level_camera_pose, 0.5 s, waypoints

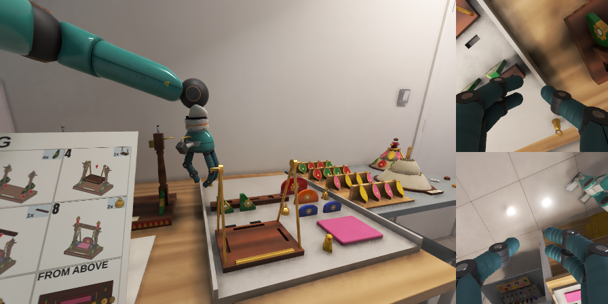R 466 -43 -207, 0 100 2, -100 0 9, 29, tips 0 -24 145, 12 23 146, -12 23 147. L -76 168 423, 3 99 12, -91 -2 41, 20, tips 0 19 145, 12 -18 147, -12 -18 146. Base. Head 46 11. Camera 284, 0 20 98, 100 0 0
R617489198500600502400500509029t500500500i500500500m500500500 L481542356503599512409498541020t500500500i500500500m500500500 B500500500 E500500

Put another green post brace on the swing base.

R617489198500600502400500509030 L485542355497600503469496595020 E499500
